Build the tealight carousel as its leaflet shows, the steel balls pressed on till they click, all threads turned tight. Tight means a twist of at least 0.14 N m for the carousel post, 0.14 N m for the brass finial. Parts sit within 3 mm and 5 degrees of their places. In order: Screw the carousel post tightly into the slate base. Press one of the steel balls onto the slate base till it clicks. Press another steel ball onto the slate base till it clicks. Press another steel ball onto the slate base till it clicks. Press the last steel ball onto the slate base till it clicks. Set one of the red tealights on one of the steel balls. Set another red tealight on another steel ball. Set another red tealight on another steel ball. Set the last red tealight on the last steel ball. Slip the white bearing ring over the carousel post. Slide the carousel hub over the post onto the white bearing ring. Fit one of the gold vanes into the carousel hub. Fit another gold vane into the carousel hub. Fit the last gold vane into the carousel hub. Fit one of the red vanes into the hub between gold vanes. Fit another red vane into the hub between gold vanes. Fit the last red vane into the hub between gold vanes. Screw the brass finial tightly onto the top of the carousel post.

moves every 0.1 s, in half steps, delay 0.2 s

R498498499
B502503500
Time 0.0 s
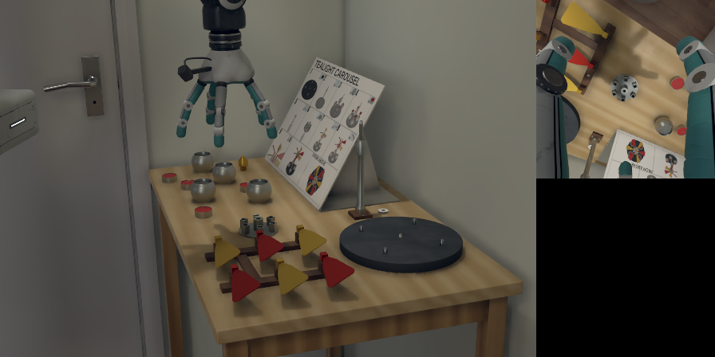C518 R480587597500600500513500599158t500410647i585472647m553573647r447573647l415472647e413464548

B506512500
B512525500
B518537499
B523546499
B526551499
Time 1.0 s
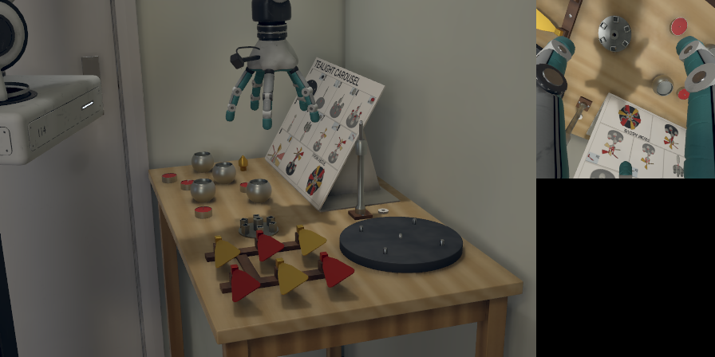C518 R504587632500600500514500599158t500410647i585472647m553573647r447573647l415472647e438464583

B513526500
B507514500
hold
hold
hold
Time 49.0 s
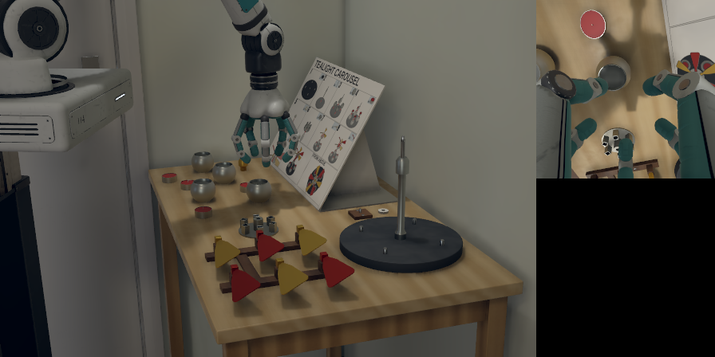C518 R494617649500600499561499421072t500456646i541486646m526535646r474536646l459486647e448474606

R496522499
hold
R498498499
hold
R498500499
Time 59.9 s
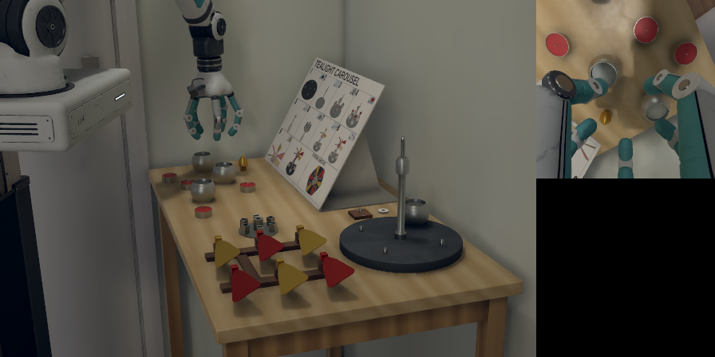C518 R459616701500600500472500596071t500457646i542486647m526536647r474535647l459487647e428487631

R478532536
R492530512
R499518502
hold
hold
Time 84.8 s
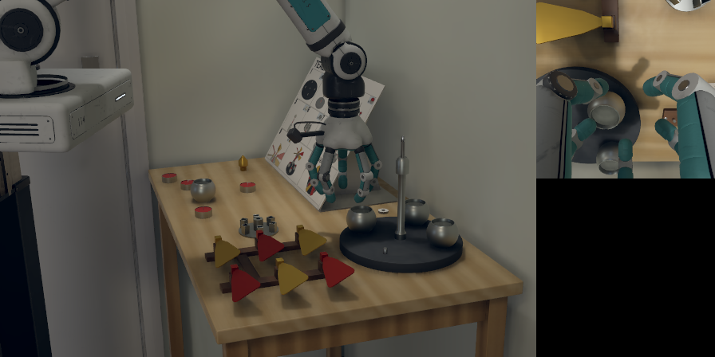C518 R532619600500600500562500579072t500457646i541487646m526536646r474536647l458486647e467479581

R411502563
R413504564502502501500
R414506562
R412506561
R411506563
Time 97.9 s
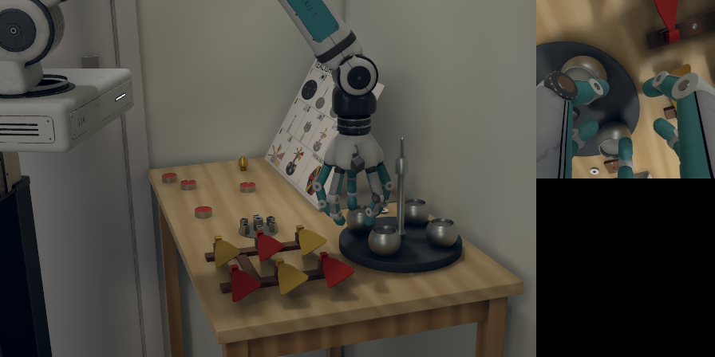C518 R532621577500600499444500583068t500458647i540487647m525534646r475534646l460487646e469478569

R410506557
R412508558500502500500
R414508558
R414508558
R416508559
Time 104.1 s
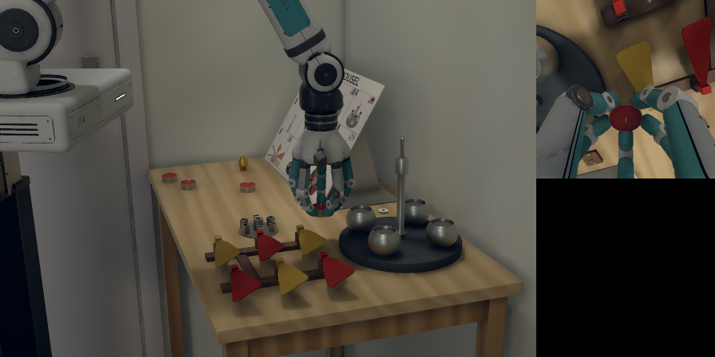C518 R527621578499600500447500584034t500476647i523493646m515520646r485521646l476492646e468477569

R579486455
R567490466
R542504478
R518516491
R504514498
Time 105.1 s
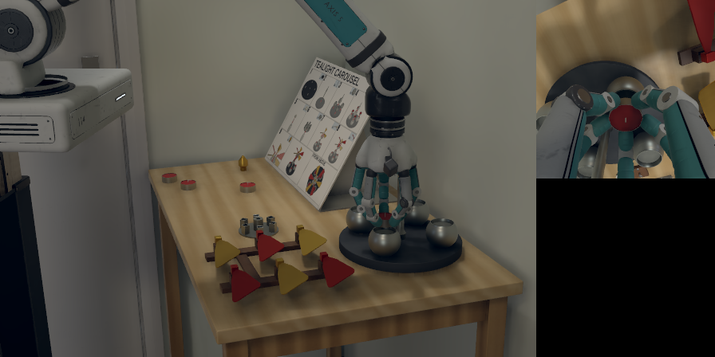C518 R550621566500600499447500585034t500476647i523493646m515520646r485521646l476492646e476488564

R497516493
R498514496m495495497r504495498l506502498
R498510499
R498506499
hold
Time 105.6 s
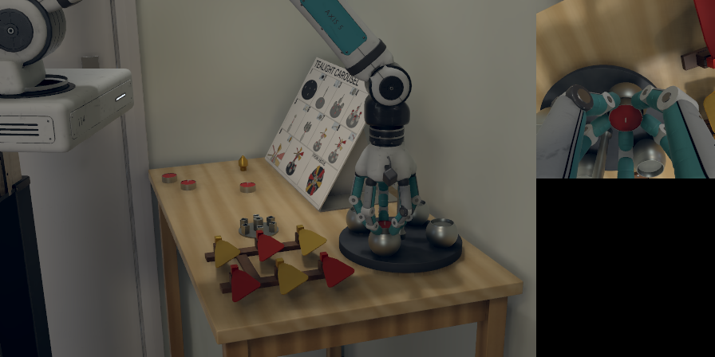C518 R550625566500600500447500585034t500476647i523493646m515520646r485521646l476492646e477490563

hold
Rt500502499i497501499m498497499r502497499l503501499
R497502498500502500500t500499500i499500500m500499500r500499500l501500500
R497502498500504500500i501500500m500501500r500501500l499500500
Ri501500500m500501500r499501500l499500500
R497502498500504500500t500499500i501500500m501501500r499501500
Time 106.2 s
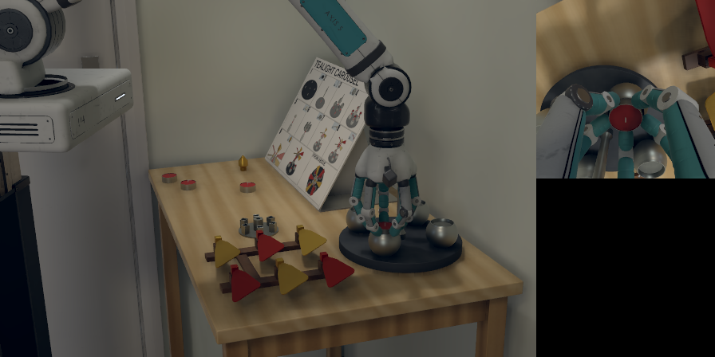C518 R550625566500600500448500585035t500475647i523492647m515521647r485522647l475492647e477490563

R497498498i502500500m501502500r499501500l499500500
R496484499t500494500i505498500m503505500r497504500l495498500
R494468501t500492500i507498500m505507500r495507500l492497499
R479468510500502500500t500494500m503505500r496505500l495498500
R458478522500506500500m501502500r499501500
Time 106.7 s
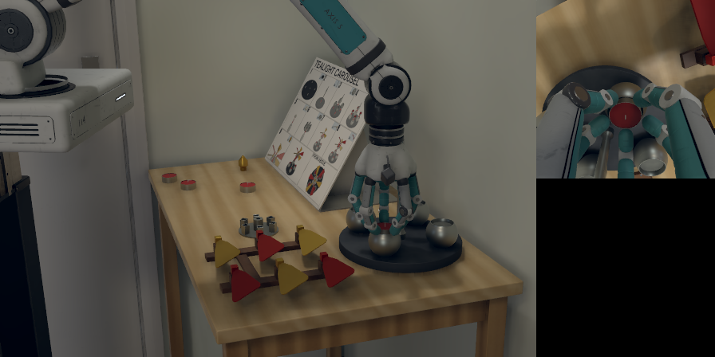C518 R550622566500600500449500586045t500470647i528491647m518525646r482525647l471491647e476488563

R440488541500514500500r500499500
R426494558500520500500
R419500568500522500500
R421502572502522501500
R425504575502524501500
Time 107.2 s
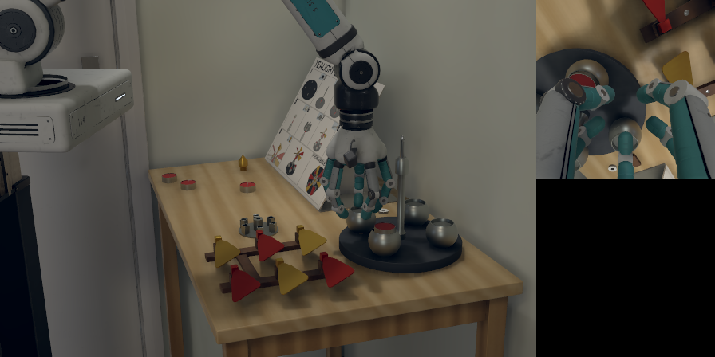C518 R534619578501600499461501592050t500467647i531490647m519527646r480527647l469490647e469478570

R426504576502524501500
R427504578500524500500
R427506578500524500500
R429506580502524501500
R430504578502524501500
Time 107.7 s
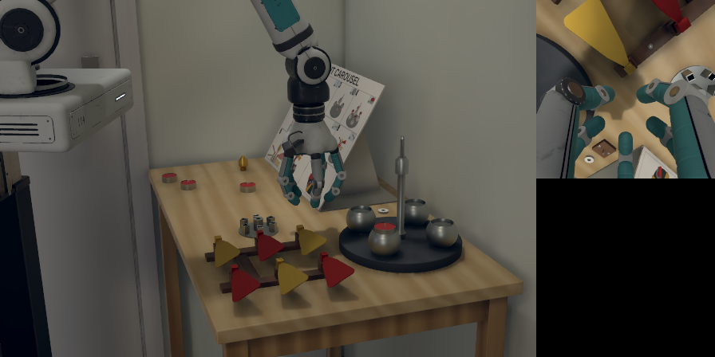C518 R514621600501600499483501599050t500467647i531490647m519527646r480527647l469490647e461472582

R431504579502522501500
R430504581502522501500
R430504581502524501500
R432504582502524501500
R430504581502524501500
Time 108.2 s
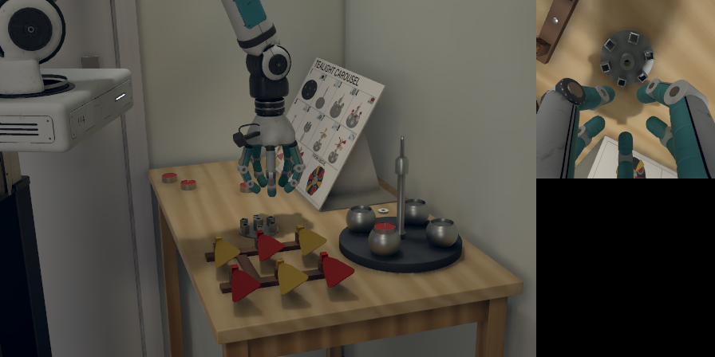C518 R495623622500600500505500600050t500467647i531490647m519527646r480527647l469490647e453471595

R430504581500524500500
R430504581500524500500
R430504581502524501500
R431504579502524501500
R431504579502524501500
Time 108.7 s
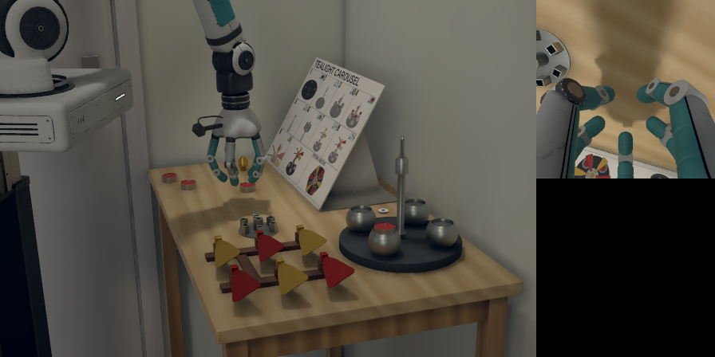C518 R477624645500600499528501596050t500467647i531490647m519527646r480527647l469490647e443472609

R429504580502522501500
R429502580503522499500
R428504577502524501500
R429504575502524501500
R436504565502520501500
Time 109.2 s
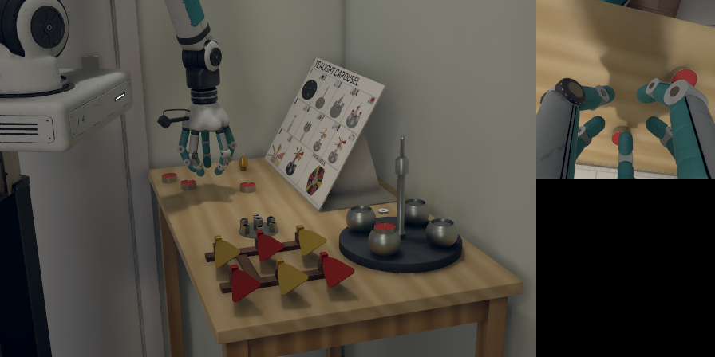C518 R458626667500600499548500587050t500467647i531490647m519527646r480527647l469490647e432476620

R448508552500514500500
R468516529500508500500
R488524511
R498516499
hold
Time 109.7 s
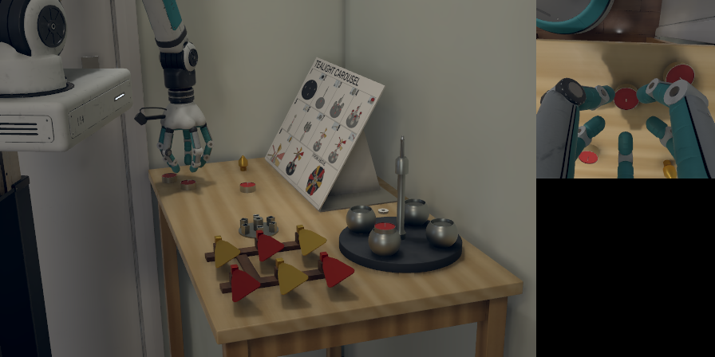C518 R446630678500600499558501581050t500467647i531490647m519527646r480527647l469490647e426481628

R499498497
hold
R501500498
R503510499
R504522501502500501500
R503530499
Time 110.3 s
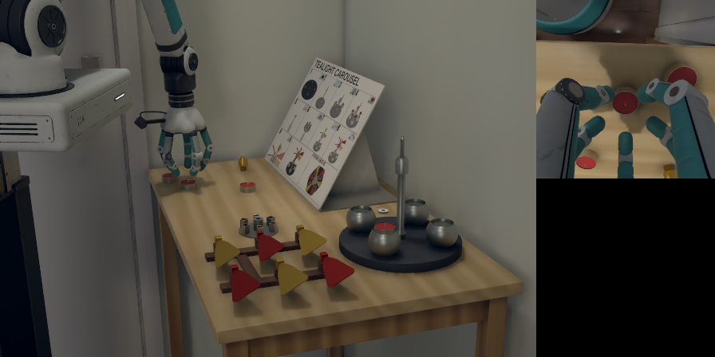C518 R447631678500600499558500581050t500467647i531490647m519527646r480527647l469490647e427482628

R501532498
R499526497
R499518497
R498508499
hold
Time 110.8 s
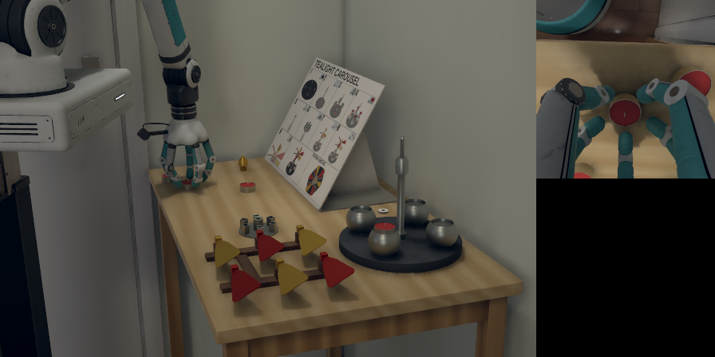C518 R447638678500600500558500581050t500467647i531490647m519527646r480527647l469490647e428487631

hold
hold
Rt500504500i496501500m499497500r502497500l504501500
Rt500506500i495501500m498496500r503496500l505502500
Rt500506500i495501500m498496500r503496500l505502500
Rt500506500i495502500m497496500r503496500l506502500
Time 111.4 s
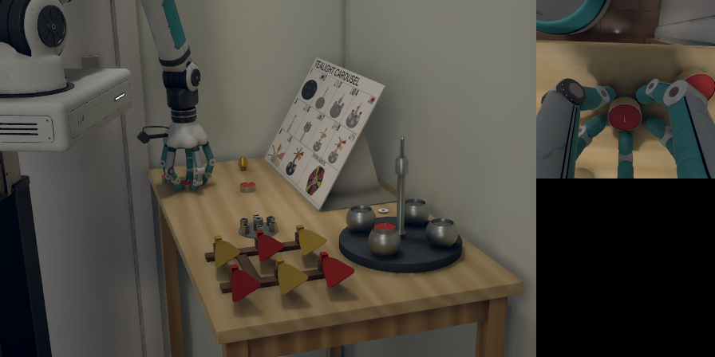C518 R447640679500600500558500581045t500470647i529491647m518525646r482525647l471491647e429488632

Rt500506500i495502500m497496500r503496500l506502500
Rt500506500i495502500m497496500r503496500l506502500
Rt500501500i494502500m499499500r500499500l503501500
Rt500504498i496501498m498497498r502497498l505501497
Rt500506497i493502496m496494497r505494496l508502496
hold
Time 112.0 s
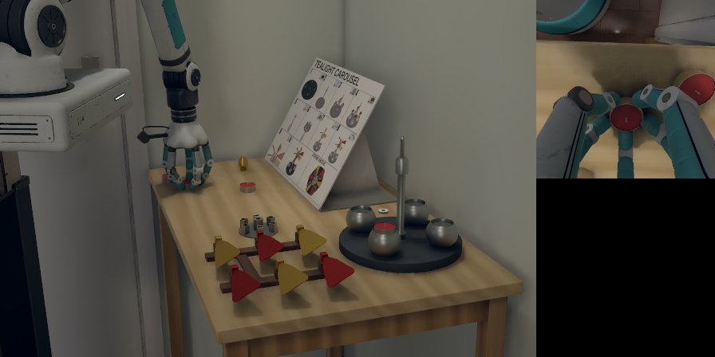C518 R447639679500600500558500581036t500476648i524493648m516522647r484522647l476493648e428488632

R502490497r504494497l507502497
R505474493
R518468481500494500500
R539470464500488500500
R558476443500482500500
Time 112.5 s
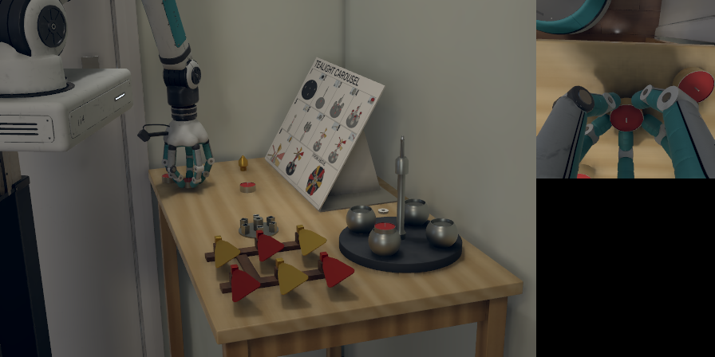C518 R448637678500600500558500581034t500477647i523493647m516521646r485521646l477493647e428486631

R573476432500478500500
R580480426500476500500
R581482424498476499500
R580482426499476497500
R580482426498476499500
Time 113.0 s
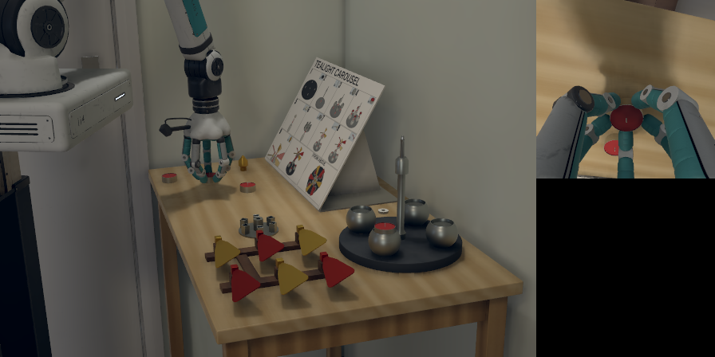C518 R464631663499600500543500590034t500477647i523493647m516521646r485521646l477493647e438479620

R580484426500476500500
R581484424500476500500m495495497
R581484424498476499500
R580484426499474497500
R580484426499474497500
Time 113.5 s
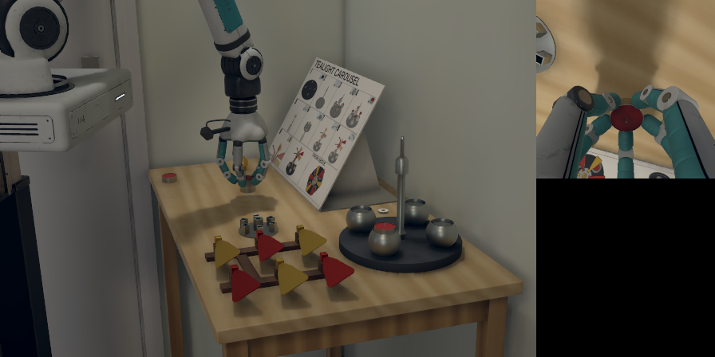C518 R489626641499600501520500598034t500477647i523493647m515521646r485521646l477493647e451476605

R580482426498476499500
R580484426498476499500
R580484426498476499500
R580484426500476500500
R580484426500476500500
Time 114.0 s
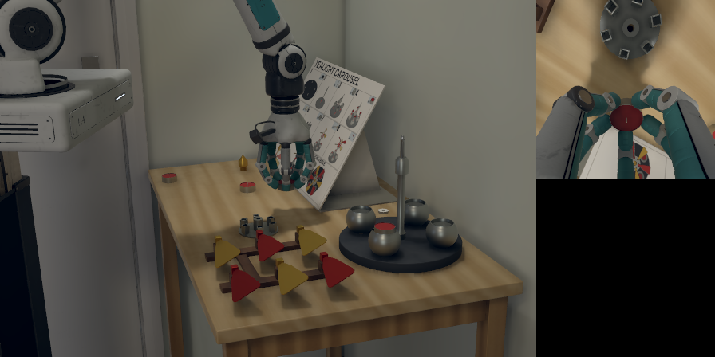C518 R511623621500600500496500600034t500477647i523493647m515521646r485521646l477493647e461476592

R580484426498476499500
R580484426499476497500
R573486429499482497500
R566490436
R549500453500498500500
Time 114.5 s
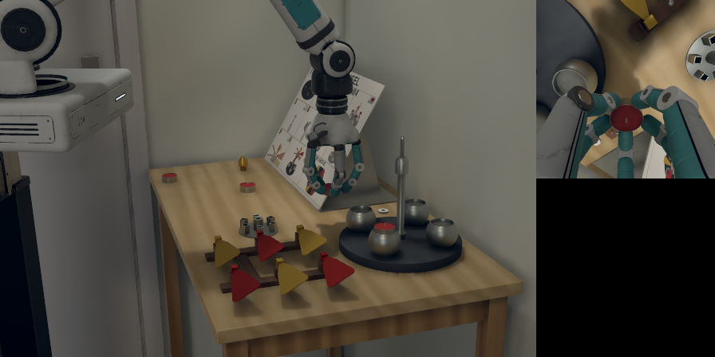C518 R531619604500600500476500597034t500477647i523493647m515521646r485521646l477493647e467479583

R524514475
R508516491
hold
hold
R497498498
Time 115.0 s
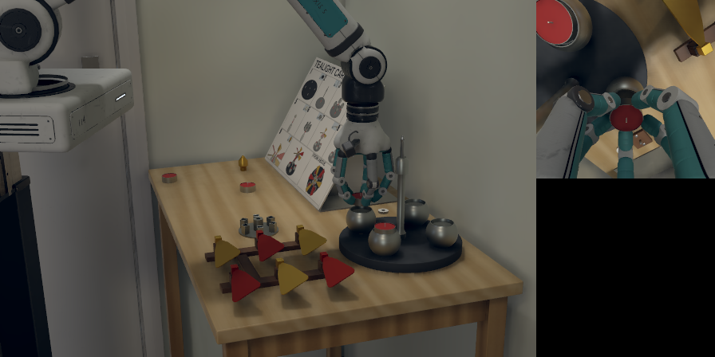C518 R542621593499600500472500596034t500477647i523493647m515521646r485521646l477493647e473485577

hold
R498502496
R497510493i495503498m496495498r503495498
R497514493
R498514496
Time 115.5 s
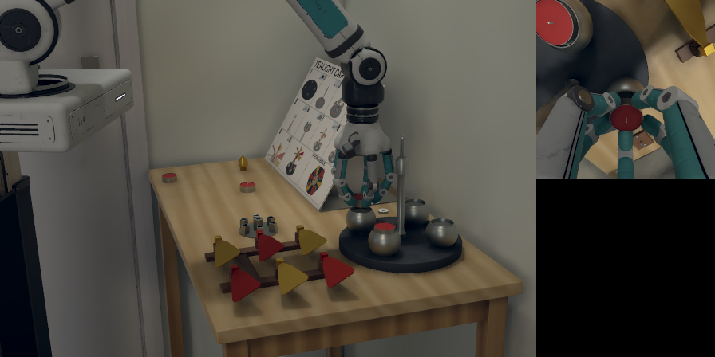C518 R542621593500600500472500596034t500477647i523493647m515521646r485521646l477493647e473485577

R497510498
R496506499
R497504498
hold
Ri494502497r504495498l506503497
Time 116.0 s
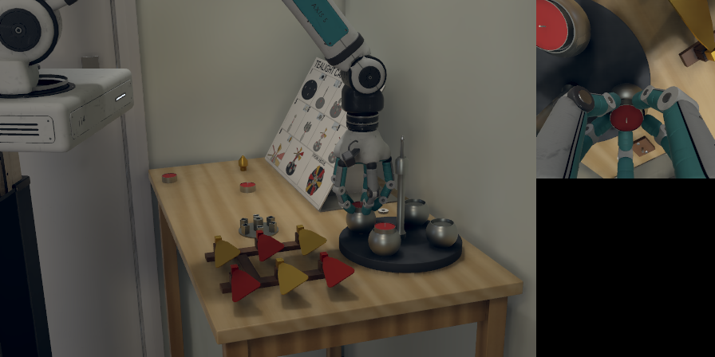C518 R542625592500600500472500596034t500477647i523493647m515521647r484521647l477493647e474487577

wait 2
Rt500503499i497501499m498497499r502497499l503501499
R497502498498502499500t500499500i500500501m500499500r500499500l500499500
Ri501500500m500501500r500501500
R497502498500504500500t500499500m501501500r499501500l499500500
Ri501500499l499500500
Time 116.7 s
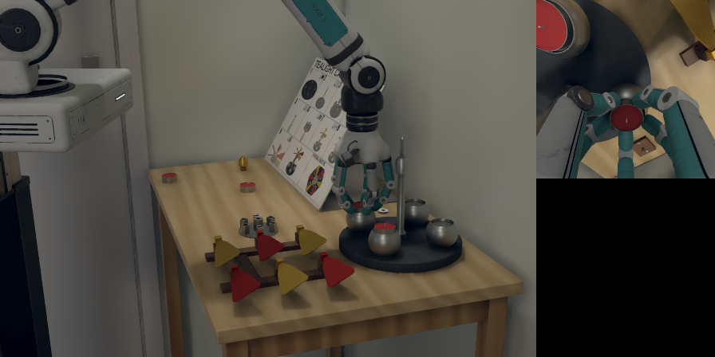C518 R542625592501600500473500596036t500476647i524493647m516522647r485521646l476492647e474487577

R498500499500502500500t500499500i501500500m501502500r498502500l499500500
R497484501t500495500i505498500m503505500r496505501l495498500
R493468503500502500500t500491500i507497500m505508500r493508501l492497500
R480468515500506500500i506498500m504505500r496506501l494498500
R463480533500510500500m501502500r499502500
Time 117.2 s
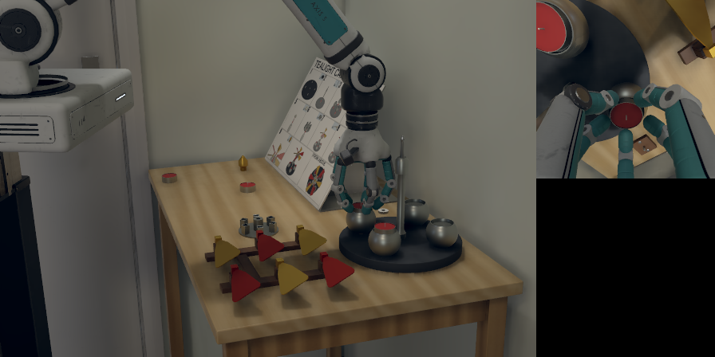C518 R542622593500600501475500597046t500471647i528491647m519526647r481526647l472491647e473485577

R443492555500518500500i501499500m499499500r501499500
R426498568500524500500m499498500
R419502573500526500500t500501500r501498500
R418502574500528500500t500501500
R418504574500528500500t500501499
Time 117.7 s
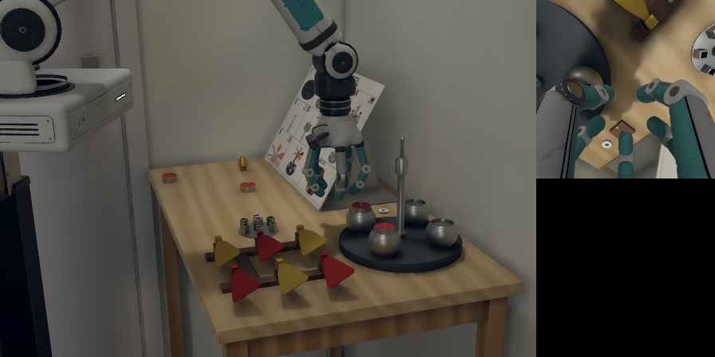C518 R528620606501600500490500599052t500466647i532490647m520527647r480528647l469490647e467479583

R419504573502528501500
R417506572502528501500
R417504572502528501500
R416504573502526501500
R416504573502526501500
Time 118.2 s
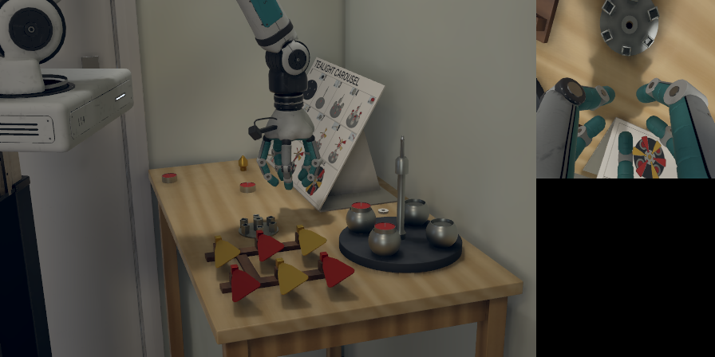C518 R504622628501600500519500598050t500467646i531490647m520527647r481527647l469490647e456474597

R416506573500528500500
R417504572500528500500
R415504571502528501500
R415504571502528501500
R417504572502528501500
